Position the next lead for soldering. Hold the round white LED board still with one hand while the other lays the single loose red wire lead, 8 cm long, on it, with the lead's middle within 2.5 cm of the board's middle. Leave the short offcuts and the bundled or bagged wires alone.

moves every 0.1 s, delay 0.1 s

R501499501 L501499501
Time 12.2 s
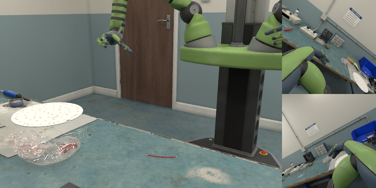C516 R475537567547537420425469441118t515472641i523610644m506610644e491439645 L610518481412542522521492597118t515527641i523390644m506390644e693414531

R501501501 L501501501
R501505501e500507500 L501506501e500507500
R501513500e500514500 L501513500e500514499
R501521500e500522500 L501521500e500522499
R501527500e498528499 L501527500e500527496
R501530501e497530499 L501531501e499529494
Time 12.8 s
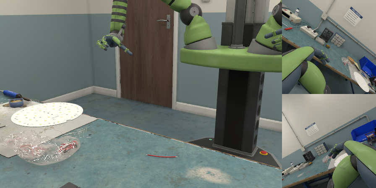C516 R475541567547537420425469441118t515472641i523610644m506610644e490442645 L610522481412542522521492597118t515527641i523390644m506390644e693417530

R500529501e498529499 L501529501e499528496
R501527501e499528500 L501527501e500527498
R501525501e500527500 L501525500e500526500
R501526500e500527500 L501526500e500527499
R501526500e500527500 L501526500e500527499
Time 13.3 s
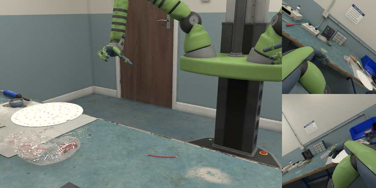C516 R475553567547537420425469441118t515472641i523610644m506610644e489454645 L610535481412542522521492597118t515527641i523390644m506390644e693429529

R500526500e500527499 L500526501e500527499
R501525501e500526500 L500526501e500527500
R501525501e501526500 L501525501e500526501
R501525501e501526500 L501525501e500527501
R501526500e500527500 L501526501e500527500
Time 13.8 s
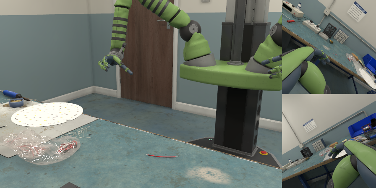C516 R475565567547537420425469441118t515472641i523610644m506610644e489466645 L610546481412542522521492597118t515527641i523390644m506390644e692440529

R500526500e500527500 L501526500e500527499
R501524500e500526500 L501525500e500526500
R500520501e503522501 L501520500e500523505
R501513501e505516501 L501514501e500518507
hold
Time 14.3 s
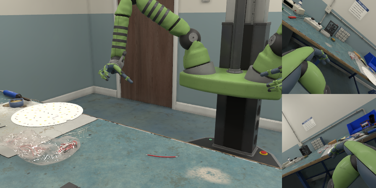C516 R475575567547537420425469441118t515472641i523610644m506610644e490477645 L610557481412542522521492597118t515527641i523390644m506390644e693451529

hold
hold
hold
hold
hold
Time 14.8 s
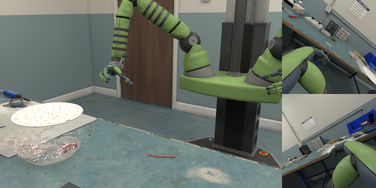C516 R475577567547537420425469441118t515472641i523610644m506610644e491478645 L610558481412542522521492597118t515527641i523390644m506390644e693454531

R503498491500499503500t500504502i500496500m500496500 L487499490494504497500t500496501i500504500m500504500
R506497481501498507500t500509502i500490500m500490500 L473498480489507494500t500491502i500510500m500510500
R510495470501497511500t500510502i500488500m500488500 L457497468483512490500t500489502i500512500m500512500
R512494465501496513500t500509502i500488500m500488500 L450496463480513488500t500490503i500512500m500512500
R514494462501496515500t500508502i500488500m500488500 L446496460477515487500t500488500i500512500m500512500
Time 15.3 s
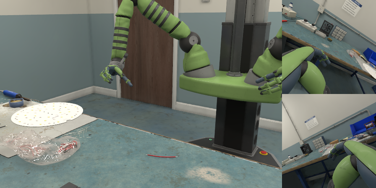C516 R477576560546542422429464439103t515482643i523599644m506600644e491478643 L601559474418551524530502596102t515518643i523401644m506400644e690455527

R514494459501496515500t500510500i500488500m500488500 L445496460477515487500i500512500m500512500
R514495459501496515500i500488500m500488500 L445498460477515487500t500494499i500512500m500512500
R514495459501496515500t500505499i500488500m500488500 L444498461477514487500t500494501i500512500m500512500
R514495459502496515500t500505498i500488500m500488500 L444499461476514487500i500512500m500512500
R514495459502496515500t500510500i500488500m500488500 L444500461476514487500t500491499i500512500m500512500
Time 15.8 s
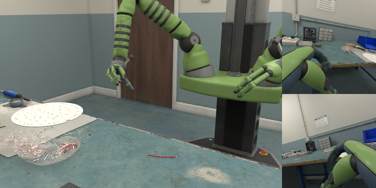C516 R483575544541552425443451435075t515490644i523580644m506581644e493476636 L579559456435573521552523582073t515508645i523420644m506419644e680460515

R514495459501496515500t500509501i500488500m500488500 L445501461477515487500t500494500i500512500m500512500
R514496459501496515500t500512502i500488500m500488500 L445503462477515487500t500491501i500512500m500512500
R514497460501496515500t500511501i500489500m500488500 L445504462477515487500t500488502i500511500m500512500
R515498459501496515500t500512501i500495500m500495500 L445505462476514488500t500488501i500505500m500505500
R515498459501496515500t500512501i500496500m500496500 L445506462476514488500t500488501i500504500m500504500
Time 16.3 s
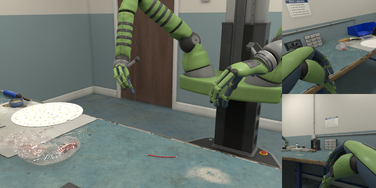C516 R488574526533561428458441431040t515507646i523562644m506562644e495475627 L557562439455589506574534558040t515493646i523438644m506438644e663469504

R514498459501496515500t500512501 L445508463476515487500t500488500
R514498460502496516500t500502500i500497499m500498499 L445511464477515487500t500498500i500503499
R515499460502496516500t500510501i499492497m500495498 L446513464477515487500t500490501i499508497m500505498
R515499459501496516500t500503500i500501500m500499500 L447516464477515487500t499497500i500499500m500501500
R515499460501496515500t500504500i500502501m500501501 L448518464477515487500t500491500i500503499m500502499
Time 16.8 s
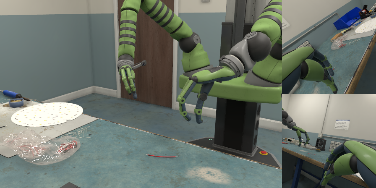C516 R494575509522569431477435427021t515520647i523556642m506558643e497475617 L535566421472594484590532528021t515479647i523444642m506442643e636481499

R514500462501496514500t500505500i500499500m500500501 L450521467477514488500t500501500i501496502m500498501
R513500466501497512500t500499499i500501500m500501500 L453523469478513488500t500501500i500498501
R511500471501497511500t500500499 L460523473480512490500
R509500477501498509500 L467522477483511491500m500499500
R506499485 L478515486488507494500
